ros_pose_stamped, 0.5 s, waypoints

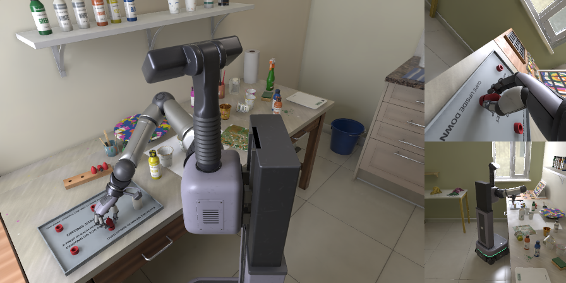R 406 -65 35, 0 0 -100, 76 65 0, 16, tips 14 24 105, 20 50 105, 4 54 106, -8 36 47. Base. Camera 20 554 784, 3 -83 -55, -100 -2 -2
pose: {position: {x: 0.4059, y: -0.0654, z: 0.0351}, orientation: {x: 0.416, y: 0.909, z: -0.001, w: 0.001}}
gripper: {position: 0.0156}
thumb: {thumb_x: 0.0138, thumb_y: 0.0240, thumb_z: 0.1049}
index: {index_x: 0.0200, index_y: 0.0501, index_z: 0.1052}
middle: {middle_x: 0.0044, middle_y: 0.0544, middle_z: 0.1062}
ring: {ring_x: -0.0084, ring_y: 0.0360, ring_z: 0.0465}
base: {forward: 0.0000, left: 0.0000, turn_left: 0.000}

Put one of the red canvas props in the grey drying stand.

pose: {position: {x: 0.4098, y: -0.0731, z: 0.0861}, orientation: {x: 0.452, y: 0.892, z: 0.000, w: 0.001}}
gripper: {position: 0.0336}
thumb: {thumb_x: 0.0128, thumb_y: 0.0172, thumb_z: 0.1039}
index: {index_x: 0.0200, index_y: 0.0614, index_z: 0.1052}
middle: {middle_x: 0.0051, middle_y: 0.0618, middle_z: 0.1051}
ring: {ring_x: -0.0084, ring_y: 0.0339, ring_z: 0.0522}
base: {forward: -0.0001, left: 0.0001, turn_left: 0.000}
